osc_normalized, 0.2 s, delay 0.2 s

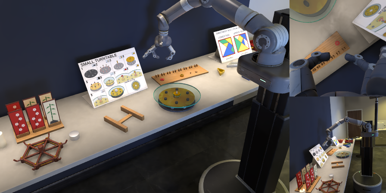R 228 -703 191, 3 -3 -100, 74 -67 4, 40, tips 0 -33 158, 30 124 157, 0 30 160, -30 125 157. Base. Camera 1101 822 972, -36 -77 -53, -89 45 -4

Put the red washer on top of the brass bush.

[-0.006, -0.024, -0.288, -0.001, -0.003, 0.023, 0.47, 0.000, 0.000, 0.000, 0.000, 0.000, 0.000, 0.000, 0.000, 0.000, 0.000, 0.000, 0.000, 0.000, 0.000, 0.000]
